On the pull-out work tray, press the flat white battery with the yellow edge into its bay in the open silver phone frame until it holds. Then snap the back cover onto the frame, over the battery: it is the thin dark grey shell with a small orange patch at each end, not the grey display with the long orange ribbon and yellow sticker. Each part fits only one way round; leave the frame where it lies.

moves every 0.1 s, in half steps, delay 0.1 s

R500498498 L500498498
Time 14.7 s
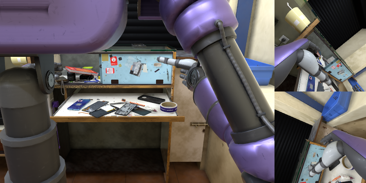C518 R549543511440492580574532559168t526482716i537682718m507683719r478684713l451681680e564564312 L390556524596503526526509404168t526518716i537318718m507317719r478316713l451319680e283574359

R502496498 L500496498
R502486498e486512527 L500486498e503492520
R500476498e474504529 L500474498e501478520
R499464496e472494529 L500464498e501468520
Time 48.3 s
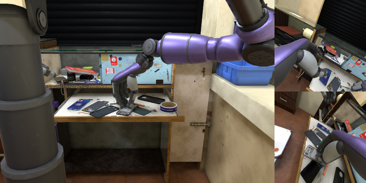C518 R485597505503600500407502536013t527562718i537601719m507602719r478603713l452606691e605509415 L388550497564551557564505424085t526474718i537362719m507362719r478361713l452357691e349539307

R501492494t498499501
R501492496
R500494498t500501499
Rt501501499
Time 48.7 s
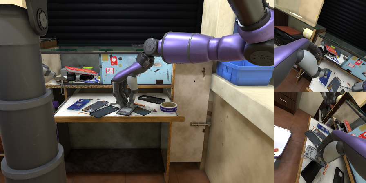C518 R486596504502600501407501536014t525561719i537602720m507602719r478603713l452606691e607508414 L388550497564551557564505424085t526474718i537362719m507362719r478361713l452357691e349539307

hold
Rt501497500i500503500m500503500r500503500l500504500
R506498497500490502500t500496500i500504500m500504500r500504500l500505500
R511496496500480502500t500496500m500504500
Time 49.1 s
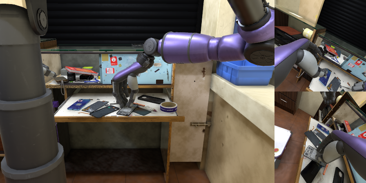C518 R486596504501600501406501533018t526560718i537604720m507604719r478605713l452609691e607508415 L388550497564551557564505424085t526474718i537362719m507362719r478361713l452357691e349539307

R515496495498474502500
R515496493499468504500
R515498495499466504500
R515500495497468505500
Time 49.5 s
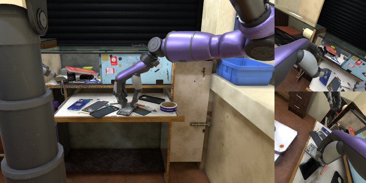C518 R489595503499600502401498513022t526558718i537606720m507606719r478607713l452611691e608505417 L388550497564551557564505424085t526474718i537362719m507362719r478361713l452357691e349539307

R515500495496468503500
R515500495498468502500
R511500496498474502500
R510500496498480500500
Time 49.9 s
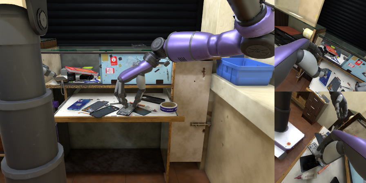C518 R492595503495600501401495488022t526558718i537606720m507606719r478607713l452611691e607504422 L388550497564551557564505424085t526474718i537362719m507362719r478361713l452357691e349539307

R506500497498490498500
R502498500498498498500
hold
R500498498
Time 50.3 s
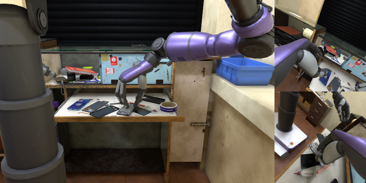C518 R493595502494600499402494481022t526558718i537606720m507606719r478607713l452611691e605504424 L388550497564551557564505424085t526474718i537362719m507362719r478361713l452357691e349539307

hold
R500502498
R500504498502500498500
R500504498
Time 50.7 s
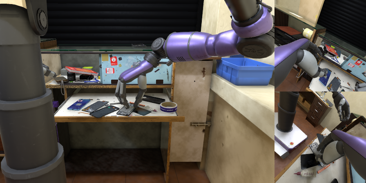C518 R493596502495600499402495481022t526558718i537606720m507606719r478607713l452611691e605504424 L388550497564551557564505424085t526474718i537362719m507362719r478361713l452357691e349539307

R500504498
R500504498
R502504498
R502504498
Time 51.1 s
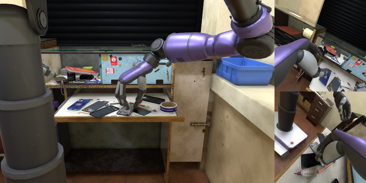C518 R493597502495600499402495481022t526558718i537605720m507606719r478607713l452611691e604504424 L388550497564551557564505424085t526474718i537362719m507362719r478361713l452357691e349539307

R502506498
R500498498 L500498498
Ri500501500
hold
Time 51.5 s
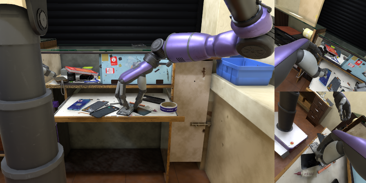C518 R493597502495600499402495481022t526557718i537605720m507606719r478607713l452611691e604504424 L388550497564551557564505424085t526474718i537362719m507362719r478361713l452357691e349539307

hold
R502498498
hold
hold
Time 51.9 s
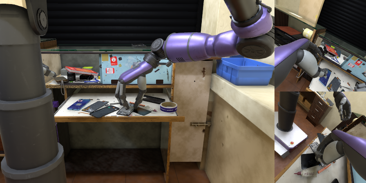C518 R493597502495600499402495481022t526558718i537606720m507606719r478607713l452611691e604504424 L388550497564551557564505424085t526474718i537362719m507362719r478361713l452357691e349539307

R500500498
hold
hold
R502502498
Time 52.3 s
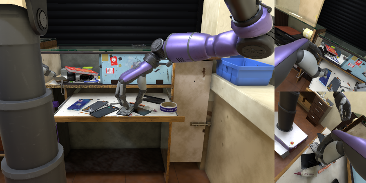C518 R493597502495600499402495481022t526558718i537606720m507606719r478607713l452611691e604504424 L388550497564551557564505424085t526474718i537362719m507362719r478361713l452357691e349539307

R500504498
hold
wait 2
R504504497t500502500i500499500r500497500l500497500
R506504499t501508498i500497499m500498499
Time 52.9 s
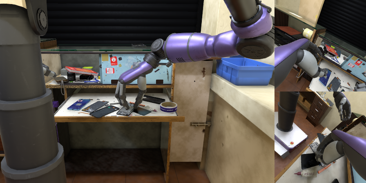C518 R493597502495600499402495481022t526557718i537605719m507606719r478607713l452611691e604504424 L388550497564551557564505424085t526474718i537362719m507362719r478361713l452357691e349539307

Rt501513496i499493498m500497499
Rt501516495i499491497m500495498r500496500l500496500
Rm500497499
hold
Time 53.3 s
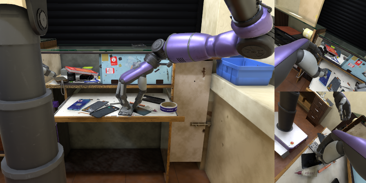C518 R493597502495600499402495481007t527568715i536600718m507603718r478603713l451607691e604504424 L388550497564551557564505424085t526474718i537362719m507362719r478361713l452357691e349539307

Rt500502500i500499500r500503500l500502500
Rt500501500l500503500
hold
R500496498t500494501i500504501m500504501r500504500l500505500
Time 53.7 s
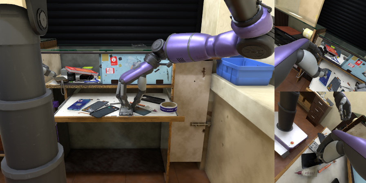C518 R493598502495600499402495481000t527574713i536597717m507602717r478604713l451607691e604504424 L388550497564551557564505424085t526474718i537362719m507362719r478361713l452357691e349539307

R500492498t499481503i501514502m500511501r500510500l500510500
R498490498502502500500t499473504i501520502m500515501r500514500l500513500
R493490497502504500500t499478503m500512501l500511500
R489490496500506498500i500508501
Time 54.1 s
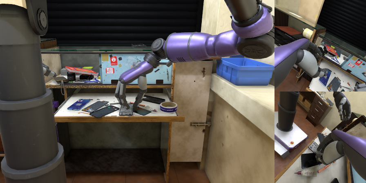C518 R493596502495600500402496482028t527557716i537610719m507612718r478614713l451617691e605504424 L388550497564551557564505424085t526474718i537362719m507362719r478361713l452357691e349539307

R487492496500510498500
R487494498502510498500
R487496496502510498500
R487496496502510498500
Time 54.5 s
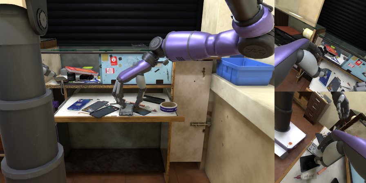C518 R491595502497600500401497488046t526545717i537618720m507618719r478619713l452623691e605504423 L388550497564551557564505424085t526474718i537362719m507362719r478361713l452357691e349539307

R487498496502510498500
R485498496502510500500
R487498496502508500500
R489500496502506500500
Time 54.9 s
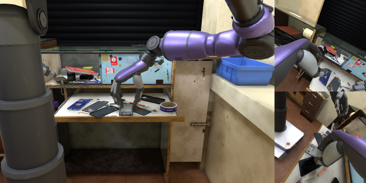C518 R488595502500600501400500498047t526545717i537618720m507618719r478619713l451623691e605505423 L388550497564551557564505424085t526474718i537362719m507362719r478361713l452357691e349539307

R491500495502506500500
R493500495
R495500497500502500500
R498500498500502500500
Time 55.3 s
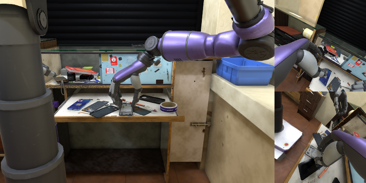C518 R486595502501600502400501501047t526545717i537618720m507618719r478619713l451623691e605505422 L388550497564551557564505424085t526474718i537362719m507362719r478361713l452357691e349539307

hold
hold
hold
R501500496
R501500492
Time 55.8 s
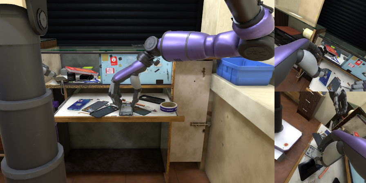C518 R486595501501600501400501502047t526545717i537618720m507618719r478619713l451623691e605505422 L388550497564551557564505424085t526474718i537362719m507362719r478361713l452357691e349539307

R500500490
R498500490
R499502492500502500500
R501504492
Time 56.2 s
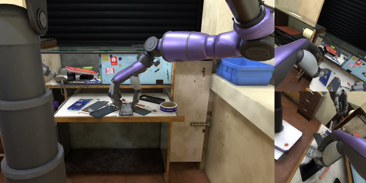C518 R486596500501600502400501503047t526545717i537618720m507618719r478619713l451623691e605506421 L388550497564551557564505424085t526474718i537362719m507362719r478361713l452357691e349539307

R501504494
R499504496
R500504498
R500504498
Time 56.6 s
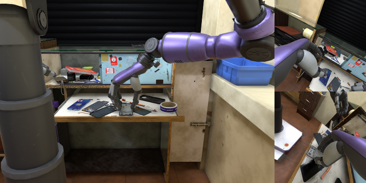C518 R486597499501600501400501503047t526545717i537618720m507618719r478619713l451623691e606506420 L388550497564551557564505424085t526474718i537362719m507362719r478361713l452357691e349539307

R500504498
R502506498
R500498498m500501501 L500498498
Rm500502501
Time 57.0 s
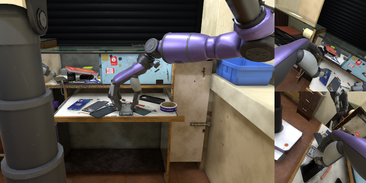C518 R486597499500600502400500503046t526545717i537618720m507617719r478619713l451623691e605506420 L388550497564551557564505424085t526474718i537362719m507362719r478361713l452357691e349539307

hold
hold
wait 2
R502498498m500494500
Rm500493501
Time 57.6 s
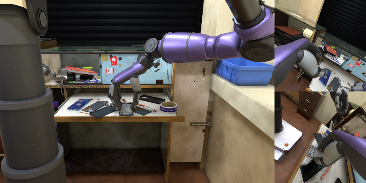C518 R486597499501600501400501503047t526545717i537618720m507618719r478619713l451623691e605506420 L388550497564551557564505424085t526474718i537362719m507362719r478361713l452357691e349539307

Rm500493501
Rm500495500
hold
Rm500499499
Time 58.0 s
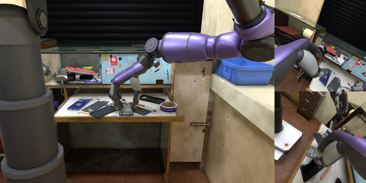C518 R486597499501600501400501503043t526545718i537618720m507611720r478619713l451623691e605506420 L388550497564551557564505424085t526474718i537362719m507362719r478361713l452357691e349539307

Rm499503498
R500500498m499507499
Rm500504500
Rm501501501
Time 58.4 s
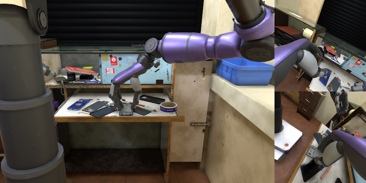C518 R486597499501600501400501503044t526545718i537618720m506612718r478619713l451623691e605506420 L388550497564551557564505424085t526474718i537362719m507362719r478361713l452357691e349539307

hold
Rm500498501
Rm500498501
R500502498m500497501
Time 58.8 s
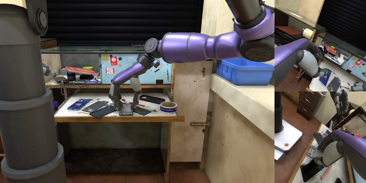C518 R486597499501600501400501503044t526545718i537618720m507613719r478619713l451623691e605506420 L388550497564551557564505424085t526474718i537362719m507362719r478361713l452357691e349539307

R500504498
R502504498m499499501
R502504498500500498500m499502500
Rm499504500
Rm500506500
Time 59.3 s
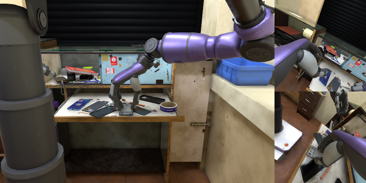C518 R486597499501600502400501503044t526544718i537618720m506611719r478619713l451623691e605506420 L388550497564551557564505424085t526474718i537362719m507362719r478361713l452357691e349539307

Rm501508501
Rm501496502
Rm501493501
Rm500493501
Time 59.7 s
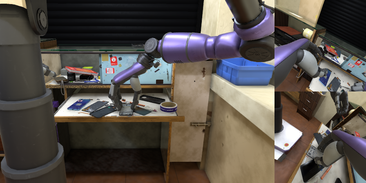C518 R486597499501600502400501503045t526544718i537618720m507612720r478619713l451623691e605506420 L388550497564551557564505424085t526474718i537362719m507362719r478361713l452357691e349539307

Rm500493501
Rm499493501
Rm499494500
Rm499498500
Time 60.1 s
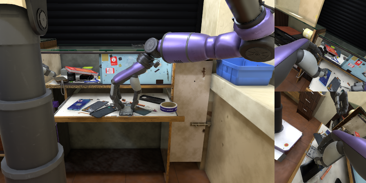C518 R486597499501600502400501503039t526544718i537618720m507600719r478619713l451623691e605506420 L388550497564551557564505424085t526474718i537362719m507362719r478361713l452357691e349539307

Rm499506500
R502504498m500507499
Rm501507499
Rm502509501
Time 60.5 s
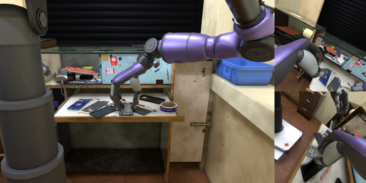C518 R486598499501600501400501503040t526545717i537618720m507605717r478619713l451623691e605506420 L388550497564551557564505424085t526474718i537362719m507362719r478361713l452357691e349539307

Rm502509503
Rm501506504
R500498498m500500502
R501492496m498495501
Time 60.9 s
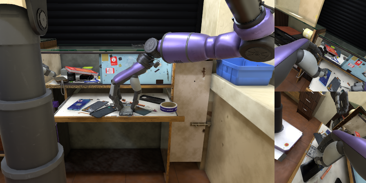C518 R486597499501600502400501503042t526545717i537618720m509610719r478619713l451623691e605506420 L388550497564551557564505424085t526474718i537362719m507362719r478361713l452357691e349539307

R501488496m497493501
R500490498m498495500
Rm500500499
Rm501502499
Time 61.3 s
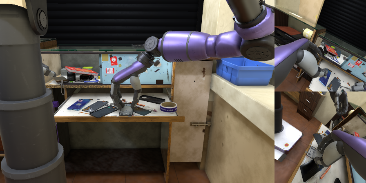C518 R486596499501600501400501503040t526545718i537618720m506604720r478619713l451623691e606505420 L388550497564551557564505424085t526474718i537362719m507362719r478361713l452357691e349539307

hold
R500498500t500507500i500492500m501497500r500493500l500493500
R500498502t500512500i500487500r500487500l500488500
R499498504t500512500i500487500r500487500l500487500
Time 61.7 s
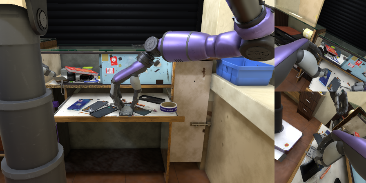C518 R486596500501600501400501503029t526551718i537611720m507603719r478612713l451616692e605505421 L388550497564551557564505424085t526474718i537362719m507362719r478361713l452357691e349539307

R499498504500500498500t500510500i500493500r500494500l501494500
R498498502t500503500i500496500r500496500l501495500
R498498502t500503500
R499498504502500498500t500502499i500496499m500499500
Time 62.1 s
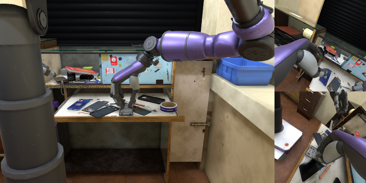C518 R486596501502600501400502503017t526560718i537603720m507602719r478605713l452608692e605506422 L388550497564551557564505424085t526474718i537362719m507362719r478361713l452357691e349539307

R499498504t500501500i500499499m499500500
R499498504t500501500
R501498504i500501500m500501500
R501498504500502498500
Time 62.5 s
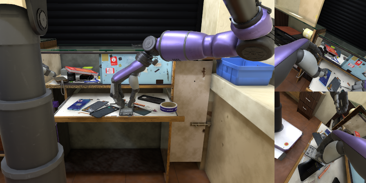C518 R486596502503600501400503503014t526561717i537602719m507602719r478603713l452607691e604506423 L388550497564551557564505424085t526474718i537362719m507362719r478361713l452357691e349539307

R501498504
R498500502
R500504500
R500508498
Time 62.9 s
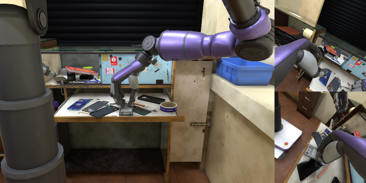C518 R486596503504600501400504504015t526561717i537602719m507602719r478603713l452607691e603506424 L388550497564551557564505424085t526474718i537362719m507362719r478361713l452357691e349539307

R500508498
R499510496
R499514496
R502518498i500501501
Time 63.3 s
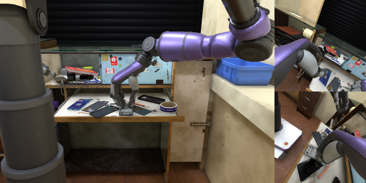C518 R485597503504600501400504504015t526561717i537601719m507602719r478603713l452607691e603506424 L388550497564551557564505424085t526474718i537362719m507362719r478361713l452357691e349539307

R502524498
R501528496t500501500
R503530495
R503532495t499503500i500503501
